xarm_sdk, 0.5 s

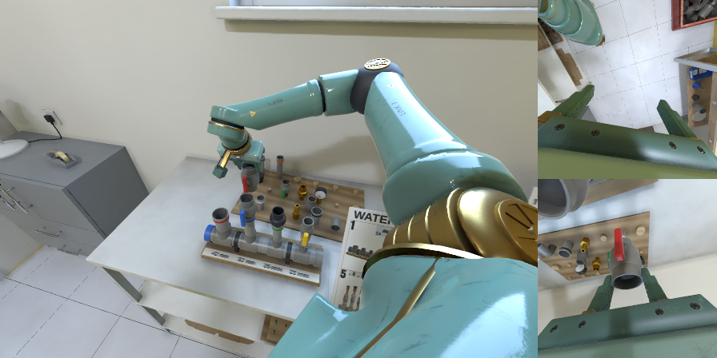R 504 -386 261, 22 -42 -88, 88 48 -1, 48. L 213 580 529, 0 0 -100, 0 100 0, 110. Base. Head -46 40. Camera 107 -61 641, 53 -55 -64, -72 -70 0
right.set_servo_cartesian([503.5, -386.2, 260.9, -179.4, 28.1, 118.7])
right.set_gripper_position(368)
left.set_servo_cartesian([212.5, 579.8, 529.1, 179.9, -0.2, 180.0])
left.set_gripper_position(850)
base.move(0.0, 0.0, 0.0)
head.move(-45.9, 40.0)

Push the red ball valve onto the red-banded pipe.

right.set_servo_cartesian([494.8, -266.4, 294.5, -179.3, 28.0, 120.2])
right.set_gripper_position(291)
left.set_servo_cartesian([212.3, 579.8, 529.1, 180.0, -0.2, 180.0])
